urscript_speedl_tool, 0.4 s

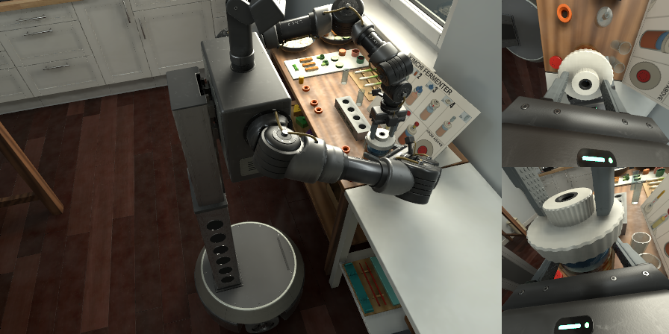R 429 1001 968, -52 31 79, 84 0 55, 94. L 431 920 965, 0 100 0, 99 0 13, 60. Base. Camera 1099, -4 74 67, 100 5 0

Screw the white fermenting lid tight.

speedl(in_tool([0.000, 0.000, 0.000, 0.00, 0.00, 0.00]), a=5) # right
rq_move(70) # right
speedl(in_tool([-0.001, -0.001, 0.001, 0.00, -0.01, -2.04]), a=5) # left
rq_move(115) # left
set_base([0.000, 0.000, 0.000])
